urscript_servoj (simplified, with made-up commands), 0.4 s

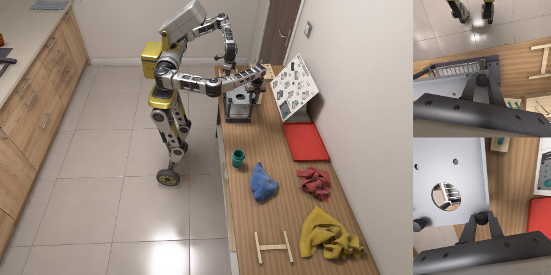R joints 95 18 -93 59 -85 92 -65, 567 -118 191, 0 0 -100, 96 28 0, 26. L joints 105 31 -101 110 101 -83 65, 392 85 189, 0 0 -100, 20 98 0, 26. Torso joints 469. Base. Camera 437 -1365 1238, -8 65 -76, 99 15 3
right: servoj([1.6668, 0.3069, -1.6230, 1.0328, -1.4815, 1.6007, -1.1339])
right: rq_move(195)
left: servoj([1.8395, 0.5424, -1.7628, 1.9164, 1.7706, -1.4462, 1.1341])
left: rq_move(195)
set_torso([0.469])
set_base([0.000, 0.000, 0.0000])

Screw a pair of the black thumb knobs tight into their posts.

right: servoj([1.6807, 0.3055, -1.6509, 1.0358, -1.4635, 1.5867, -0.2683])
right: rq_move(255)
left: servoj([1.8001, 0.5543, -1.7175, 1.9189, 1.7478, -1.4793, 0.2820])
left: rq_move(255)
set_base([0.000, 0.000, -0.0002])
